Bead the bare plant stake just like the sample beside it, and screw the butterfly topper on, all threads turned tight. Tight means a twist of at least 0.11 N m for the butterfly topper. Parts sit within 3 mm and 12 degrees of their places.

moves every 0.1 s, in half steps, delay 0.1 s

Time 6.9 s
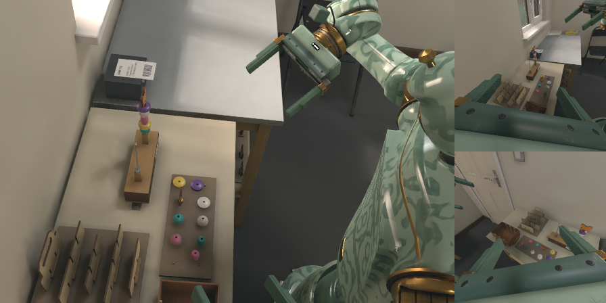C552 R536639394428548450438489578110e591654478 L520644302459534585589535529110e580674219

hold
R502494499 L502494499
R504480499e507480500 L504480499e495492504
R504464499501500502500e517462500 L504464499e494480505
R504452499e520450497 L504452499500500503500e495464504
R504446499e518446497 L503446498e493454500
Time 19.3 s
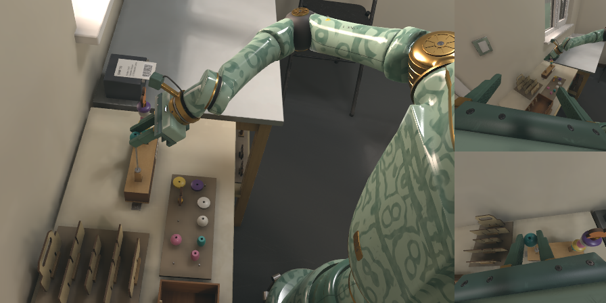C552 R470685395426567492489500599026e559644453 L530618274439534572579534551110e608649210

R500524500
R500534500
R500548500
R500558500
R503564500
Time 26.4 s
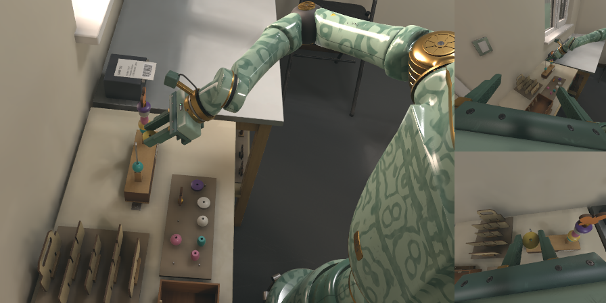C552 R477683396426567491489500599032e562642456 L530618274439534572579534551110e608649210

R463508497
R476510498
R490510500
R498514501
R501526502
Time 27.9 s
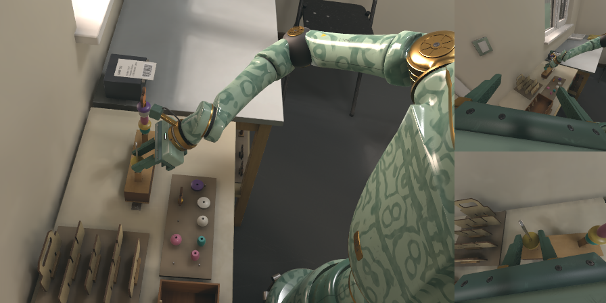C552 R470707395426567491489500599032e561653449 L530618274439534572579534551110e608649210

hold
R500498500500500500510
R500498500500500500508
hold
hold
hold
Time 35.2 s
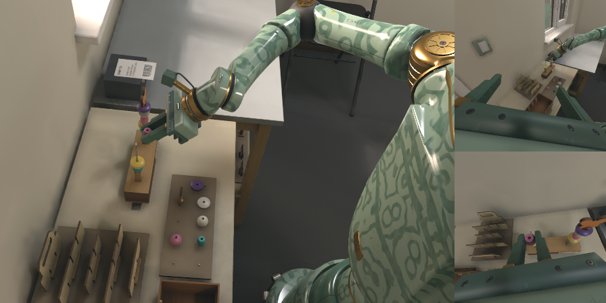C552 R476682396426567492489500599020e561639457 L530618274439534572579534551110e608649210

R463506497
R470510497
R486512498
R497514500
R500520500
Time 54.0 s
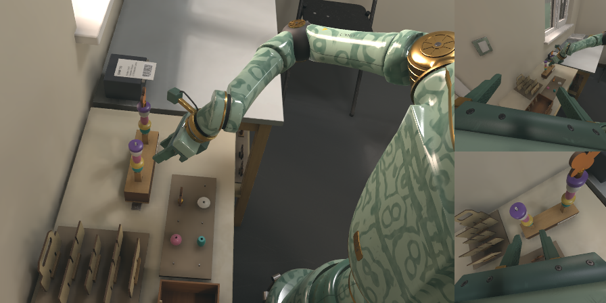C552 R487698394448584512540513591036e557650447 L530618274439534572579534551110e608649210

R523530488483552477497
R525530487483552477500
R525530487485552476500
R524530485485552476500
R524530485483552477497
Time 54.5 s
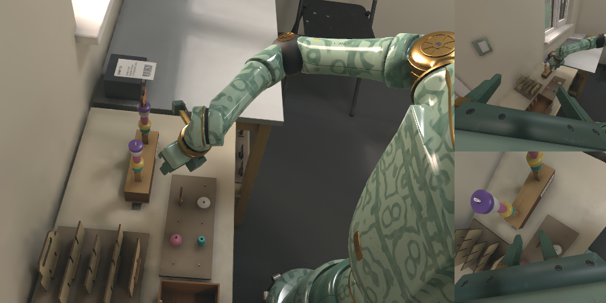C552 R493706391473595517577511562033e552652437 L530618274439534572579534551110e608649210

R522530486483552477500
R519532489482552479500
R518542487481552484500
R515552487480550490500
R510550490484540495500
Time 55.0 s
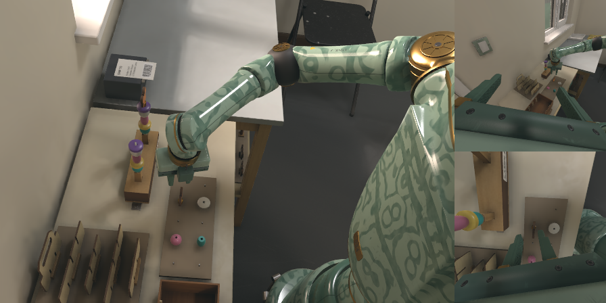C552 R498716387498600508599501517030e551656432 L530618274439534572579534551110e608649210

R505538496487530499500
R502520499493516500500
hold
hold
hold
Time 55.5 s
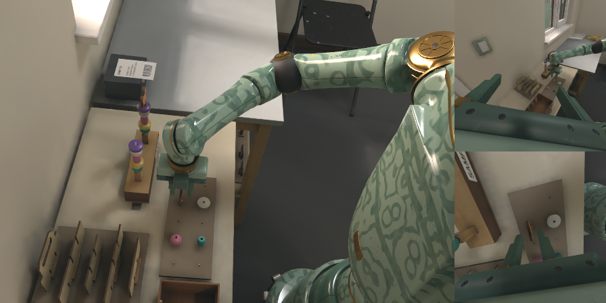C552 R499723386501600500600499498030e553658432 L530618274439534572579534551110e608650210

hold
R500522503500500500488
R498542504
R500542503
R500530500
R500514500500502503500
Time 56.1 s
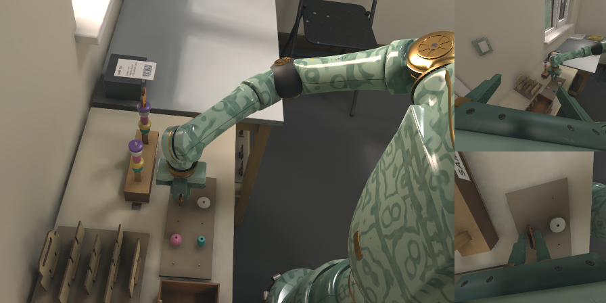C552 R498730386501600500600499498018e554662430 L530618274439534572579534551110e608650210

R501504502
R501500502
R502500499500500500482
hold
R500498500
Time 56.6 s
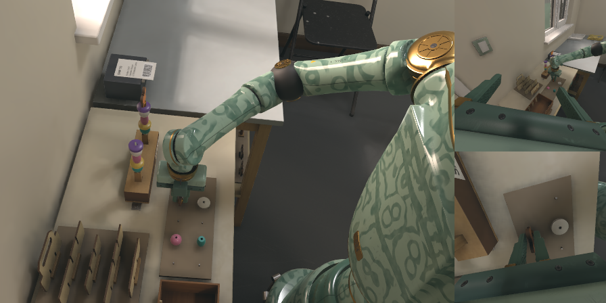C552 R499732386500600500600500497006e554662430 L530618274439534572579534551110e608650210

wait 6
R500498500
hold
hold
R500480500500494500500
R500458500500484500500
R500438500500470500500
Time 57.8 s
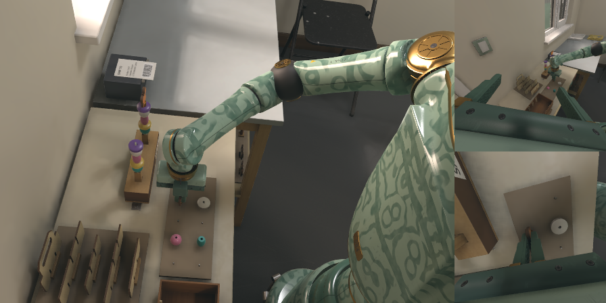C552 R498727387500600500600500503006e554660431 L530618274439534572579534551110e608650210

R497426500499456498500
R491424502500446497500
R486426501502442499500
R482434503500442500500
R479440505499442498500
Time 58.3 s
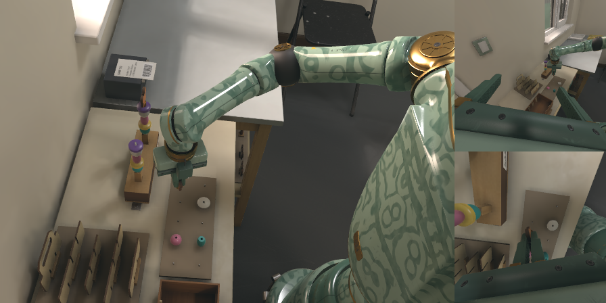C552 R496708387499600500587501549006e550652434 L530618274439534572579534551110e608650210

R476444505500442497500
R475444503502442499500
R475444503500442500500
R476444505500442500500
R476446505500442500500
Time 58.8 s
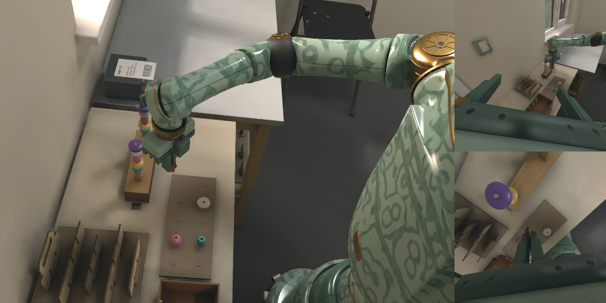C552 R489695388500600500553500585006e546644432 L530618274439534572579534551110e608650210

R474448505500442500500
R463452507500444500500
R456458510500448500500
R450470510500460500500
R450482510501474502500
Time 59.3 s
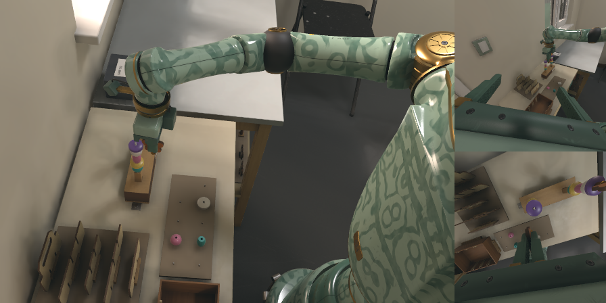C552 R478682390501600500501500600006e541637424 L530618274439534572579534551110e608650210

R469492505501486502500
hold
hold
hold
hold
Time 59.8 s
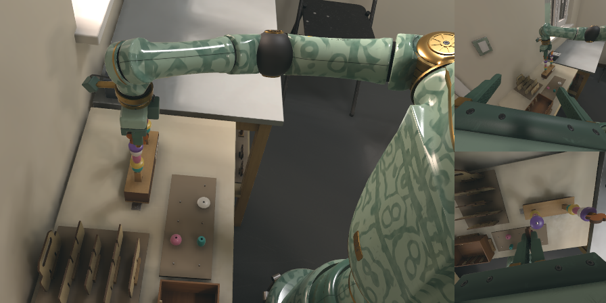C552 R474681391500600500495500600006e539636420 L530618274439534572579534551110e608649210

hold
R493504515
R486508528
R488510524
R494510512
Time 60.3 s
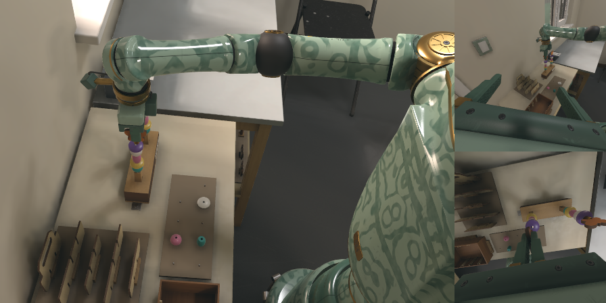C552 R472682395500600500495500600006e539635419 L530618274439534572579534551110e608650210

R498510504
R500510500
R501510502
R501510502
hold
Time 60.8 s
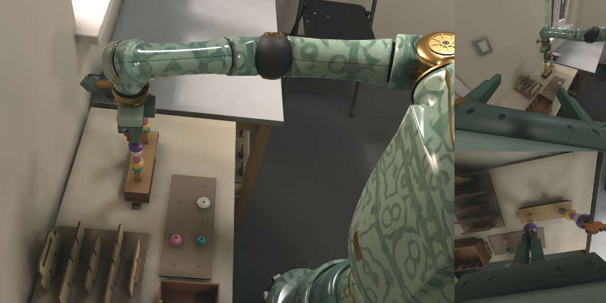C552 R471685395500600500495500600006e539637419 L530618274439534572579534551110e608650210

hold
hold
R501502502500550500500
R501502502500598500500
R500502500500616500500
R500502500501618502500
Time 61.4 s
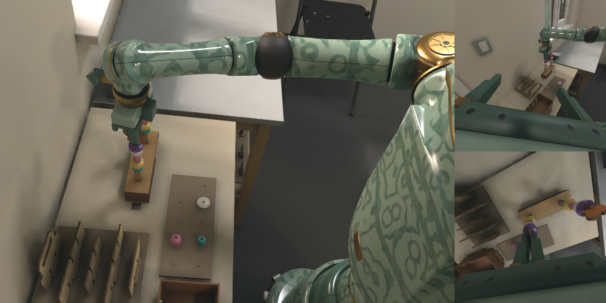C552 R471685396500600500540500592006e539636419 L530618274439534572579534551110e608650210

R500502500501618502500
R501502502501618502500
R501502502501620502500
R500502503501620502500
R500502503500618500500
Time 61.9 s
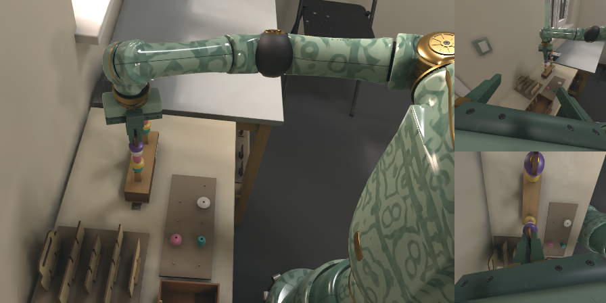C552 R471685395500600500600500505006e539635420 L530618274439534572579534551110e608650210

R501502502500618500500e497488502
R501500502503618500500
R501500502503618500500
R501500502500618500500
R501500502500618500500
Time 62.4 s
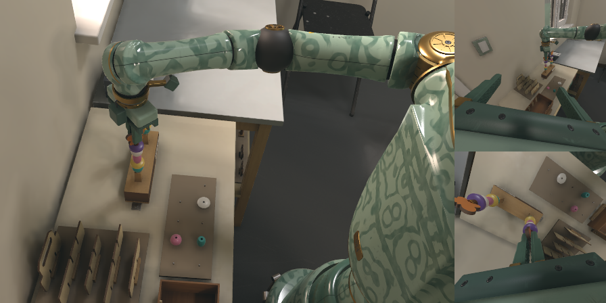C552 R471685395500600500550500413006e539633421 L530618274439534572579534551110e608649210

R501500502501618502500
R501500502501618502500
R500500500501618502500
R500500500501616502500
R500500500501616502500
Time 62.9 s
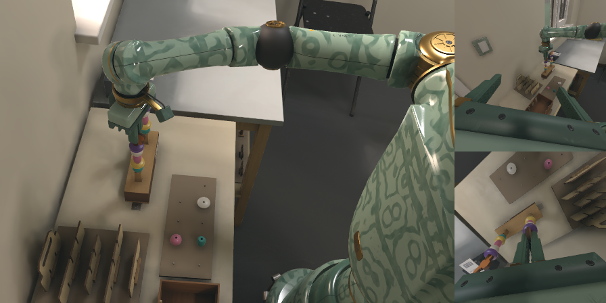C552 R471686395500600500445500417006e539631421 L530618274439534572579534551110e608649210

R500500503501618502500e501486504
R500500503501618502500
R501500502501610502500
R500500500501568502500
R500500500501524502526
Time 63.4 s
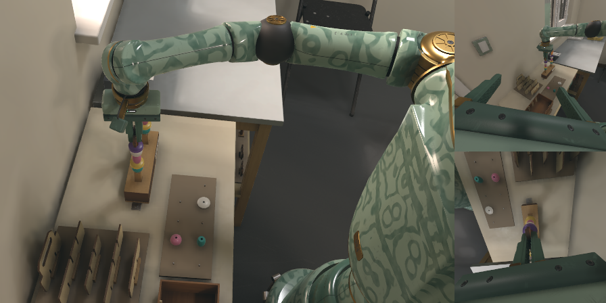C552 R471686395500600500400500505006e539629422 L530618274439534572579534551110e608649210

hold
hold
hold
R501500502500492500524
R501500502500452500500
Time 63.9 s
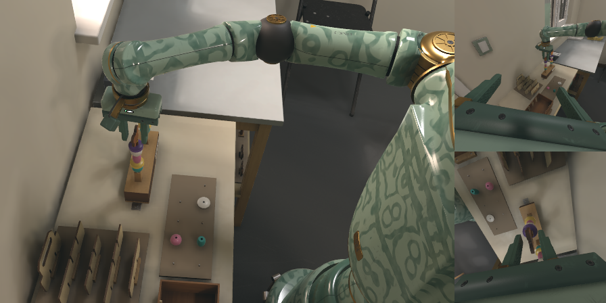C552 R471686396500600500400500508046e539629422 L530618274439534572579534551110e608649210

R502498499500408497500
R502498499500388497500
R500498500500384500500
R500500500500384500500
R501500502502384499500
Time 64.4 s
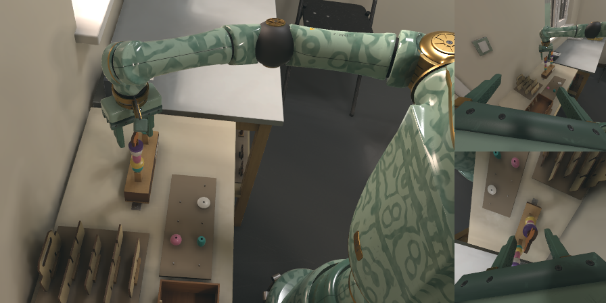C552 R471686396500600500439500421056e539631422 L530618274439534572579534551110e608649210

R502498499500384497500
R502498499499384498500
R502500499500384500500e500502503
R501500502500384500500
R501498502502384499500
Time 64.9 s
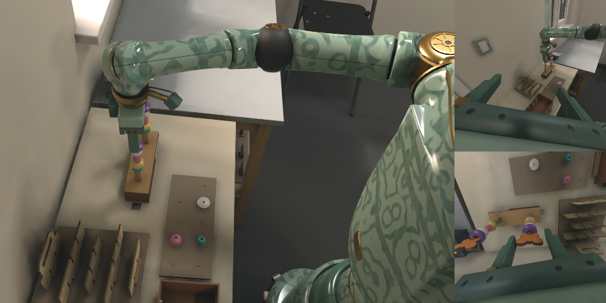C552 R471686395500600500532500405056e539633421 L530618274439534572579534551110e608650210

R500500500502384499500
R500498500500384500500
R503498500499384498500
R501500502502384499500
R500500500502384499500
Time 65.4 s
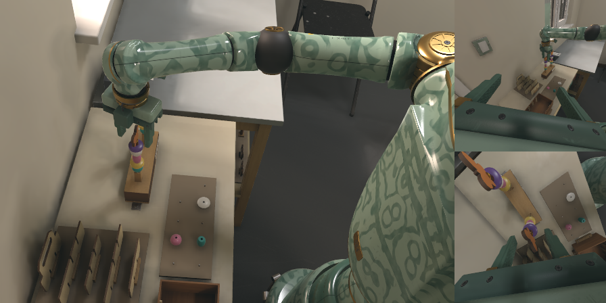C552 R471685396500600500599500484056e539635420 L530618274439534572579534551110e608649210

R502498499499384498500
R502498499499384498500
R500500500500384500500
R500500500500384500500
R500498500500384500500
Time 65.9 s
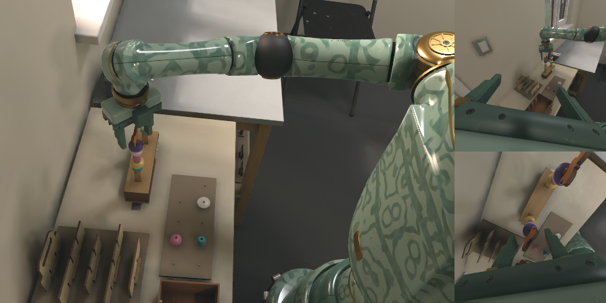C552 R471685396500600500559500580056e539637419 L530618274439534572579534551110e608649210

R500498500500384500500
R502498499500384500500e501500502
R503500500500384500500
R501498502500384500500
R501500502499392498500
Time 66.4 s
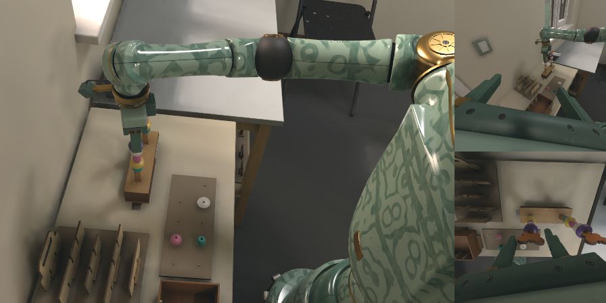C552 R471685396500600500447500585056e540638419 L530618274439534572579534551110e608649210

R500500500499432498500
R500500500500474500500
hold
hold
R502500499500502500460
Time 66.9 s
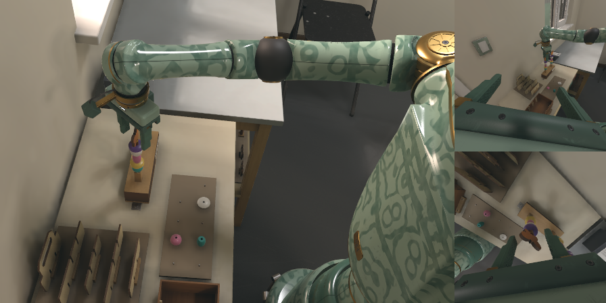C552 R471685396500600500423500564056e540638418 L530618274439534572579534551110e608649210

R502500499500502500460
R502498499500500500460
hold
hold
hold
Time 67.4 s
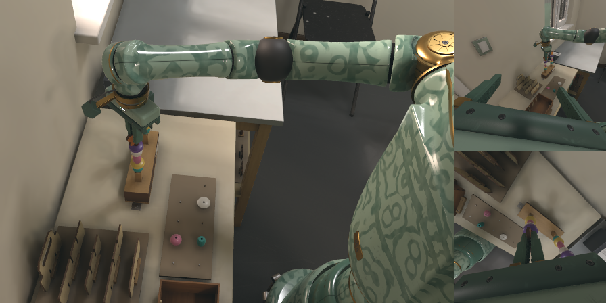C552 R471685396500600500423500564006e540638418 L530618274439534572579534551110e608649210

R500498500500508500500
R500498500500548500500
R501498502500592500500
R501500502501612502500
R501500502501616502500
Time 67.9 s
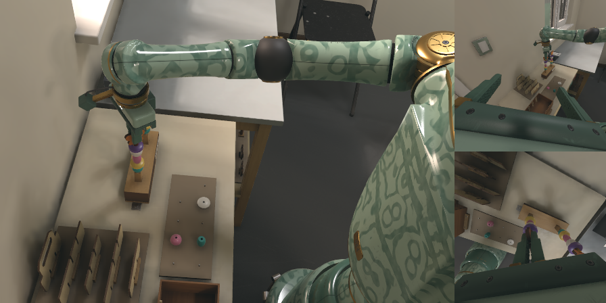C552 R471685396500600500470500595006e539637418 L530618274439534572579534551110e608649210

R500500500501616502500
R500498500501616502500e498490507
R501498502501616502500
R501498502501616502500
R501500502501616502500
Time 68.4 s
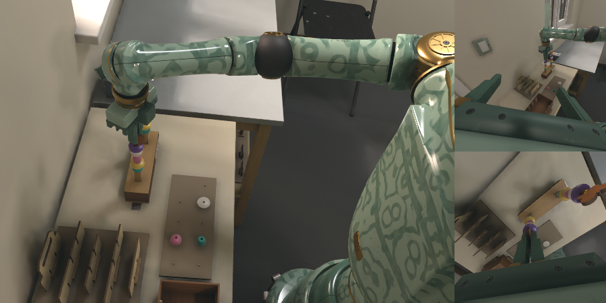C552 R471685395500600499563500578006e539636420 L530618274439534572579534551110e608650210

R501500502501616502500
R501500502501618502500
R500500503503618500500
R500500503503616500500
R500500500501616502500
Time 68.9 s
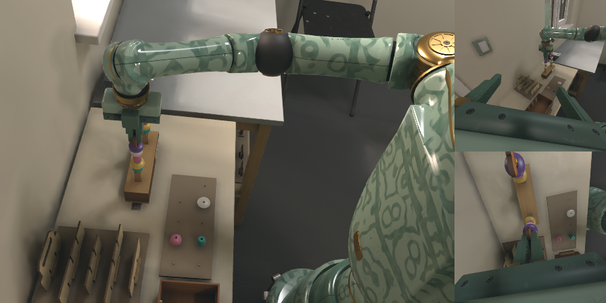C552 R471685396500600500598500480006e539635420 L530618274439534572579534551110e608650210

R501500502501616502500
R501500502500616500500e500486503
R501500502500616500500
R501500502501616502500
R500500500501616502500
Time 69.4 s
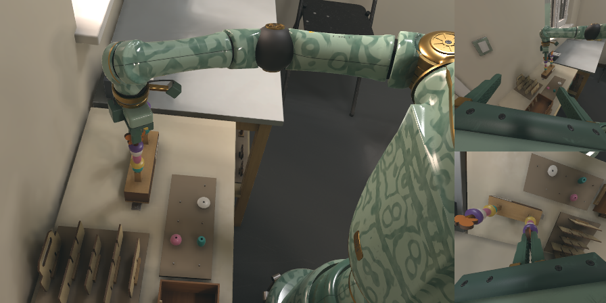C552 R471686396500600500527500404006e539632421 L530618274439534572579534551110e608649210

R500500500500616500500
R500500500501616502500
R501500502501616502500
R500500503501616502500
R500498503501616502500
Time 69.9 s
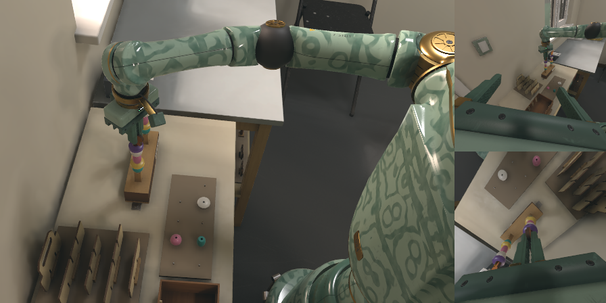C552 R471686395500600500428500431006e539631421 L530618274439534572579534551110e608649210

R500500500501616502500
R501500502501610502500e499486506
R501498502501568502500
R501498502501524502526
R500498500
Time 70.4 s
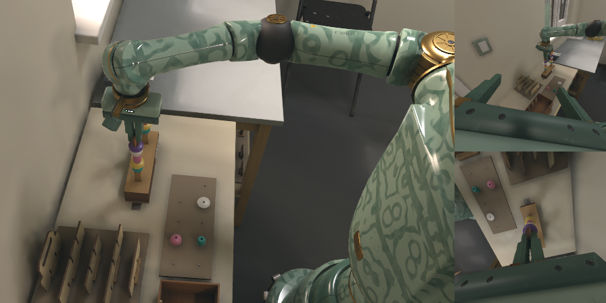C552 R471686396500600499400500509007e539628423 L530618274439534572579534551110e608649210

hold
hold
R500500500500492500524
R500500500502452499500
R502500499502408499500
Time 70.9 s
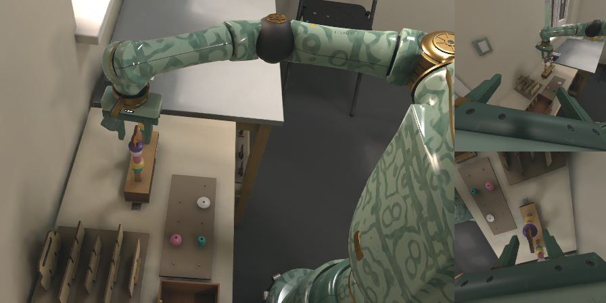C552 R471686396500600500400500503056e539629422 L530618274439534572579534551110e608649210

R502500499499388498500
R501498502499384498500
R503498500500384500500
R502500499502384499500
R500500500502384499500
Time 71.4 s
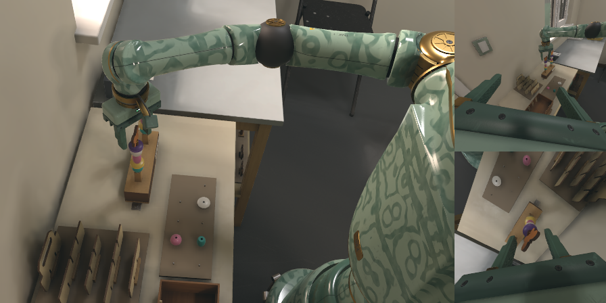C552 R471686396500600500457500410056e539631421 L530618274439534572579534551110e608649210

R500500500500384497500
R501500502499384498500
R502498499500384500500
R501498502500384500500
R500500500502384499500
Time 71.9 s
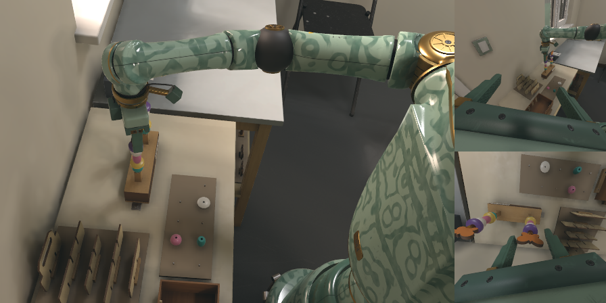C552 R471685396500600500552500414056e539634420 L530618274439534572579534551110e608649210

R502500499502384499500
R502498499500382500500
R500498500499384498500e501498502
R501500502500384500500
R500498500500384500500
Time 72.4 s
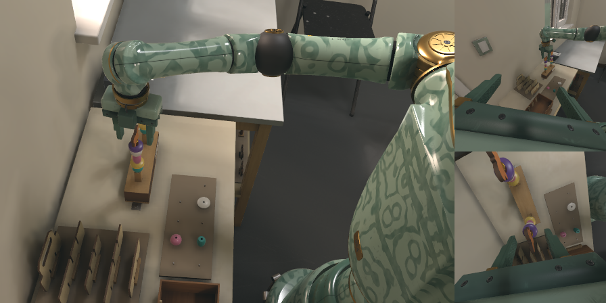C552 R471686396500600500600500506056e539635420 L530618274439534572579534551110e608650210

R502498499502384499500
R502498499502384499500
R500500500499384498500
R501500502499384498500
R501500502500384500500
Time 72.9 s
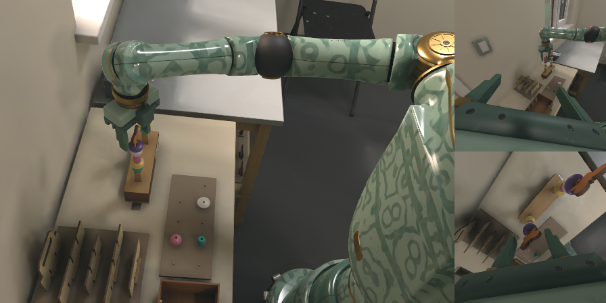C552 R471685396500600500540500591056e539637419 L530618274439534572579534551110e608649210

R500500500500384500500
R502498499499384498500
R502498499500384500500
R500500500500392500500
R501500502500432500500
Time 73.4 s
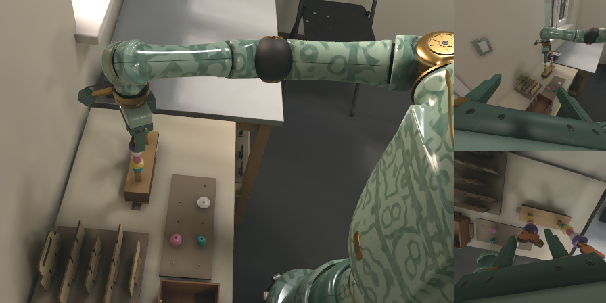C552 R471685395500600500438500578056e540638418 L530618274439534572579534551110e608649210

R500498500500476500500
hold
hold
R503500500500500500460
R503500500500500500460
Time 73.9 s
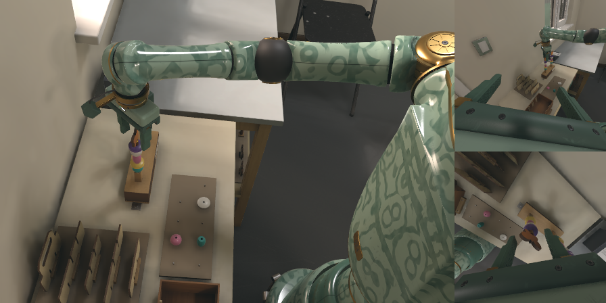C552 R471685396500600500424500565050e540638418 L530618274439534572579534551110e608649210

R501500502500500500465
hold
R500500500500508500500
R500500500500550500500
R500500500500592500500e498490504
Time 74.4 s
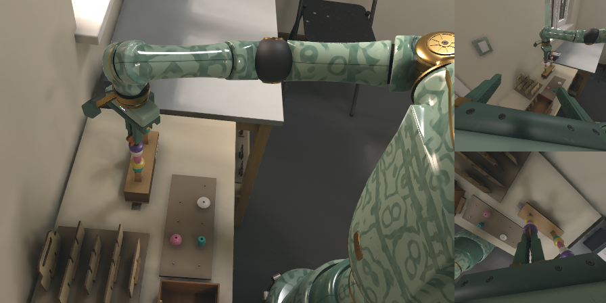C552 R471685396500600500434500575006e540638418 L530618274439534572579534551110e608649210

R500500500501612502500
R501500502501616502500
R501500502501616502500
R500500500501616502500
R500500500501616502500
